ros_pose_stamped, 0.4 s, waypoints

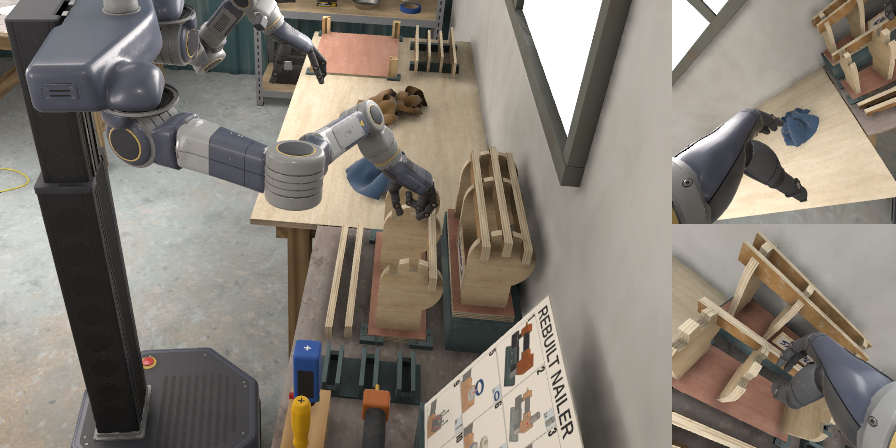R 587 -121 986, -1 -1 -100, 98 -18 -1, 25, tips 15 27 124, 23 67 125, 6 67 126, -10 40 62, -21 39 57. L 371 287 1104, 0 0 -100, -100 0 0, 96, tips 15 12 123, 21 -106 124, 4 -106 125, -13 -107 122, -28 -104 102. Base. Camera 290 -1307 1816, 10 81 -58, 99 -10 3
right_pose: {position: {x: 0.5868, y: -0.1208, z: 0.9863}, orientation: {x: -0.767, y: -0.642, z: 0.005, w: 0.000}}
right_gripper: {position: 0.0252}
right_thumb: {thumb_x: 0.0152, thumb_y: 0.0265, thumb_z: 0.1239}
right_index: {index_x: 0.0234, index_y: 0.0667, index_z: 0.1250}
right_middle: {middle_x: 0.0062, middle_y: 0.0668, middle_z: 0.1256}
right_ring: {ring_x: -0.0097, ring_y: 0.0396, ring_z: 0.0618}
right_little: {little_x: -0.0214, little_y: 0.0394, little_z: 0.0569}
left_pose: {position: {x: 0.3714, y: 0.2875, z: 1.1037}, orientation: {x: 0.707, y: -0.707, z: 0.000, w: 0.002}}
left_gripper: {position: 0.0960}
left_thumb: {thumb_x: 0.0150, thumb_y: 0.0120, thumb_z: 0.1231}
left_index: {index_x: 0.0211, index_y: -0.1057, index_z: 0.1242}
left_middle: {middle_x: 0.0040, middle_y: -0.1062, middle_z: 0.1253}
left_ring: {ring_x: -0.0125, ring_y: -0.1069, ring_z: 0.1215}
left_little: {little_x: -0.0281, little_y: -0.1044, little_z: 0.1022}
base: {forward: 0.0000, left: 0.0000, turn_left: 0.000}

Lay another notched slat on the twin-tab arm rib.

right_pose: {position: {x: 0.5071, y: -0.1052, z: 0.9285}, orientation: {x: -0.771, y: -0.636, z: 0.002, w: 0.001}}
right_gripper: {position: 0.0257}
right_thumb: {thumb_x: 0.0154, thumb_y: 0.0264, thumb_z: 0.1238}
right_middle: {middle_x: 0.0061, middle_y: 0.0672, middle_z: 0.1256}
right_ring: {ring_x: -0.0097, ring_y: 0.0397, ring_z: 0.0657}
right_little: {little_x: -0.0210, little_y: 0.0394, little_z: 0.0588}
left_pose: {position: {x: 0.3715, y: 0.2872, z: 1.1037}, orientation: {x: 0.707, y: -0.707, z: 0.000, w: 0.001}}
base: {forward: 0.0001, left: -0.0001, turn_left: 0.001}
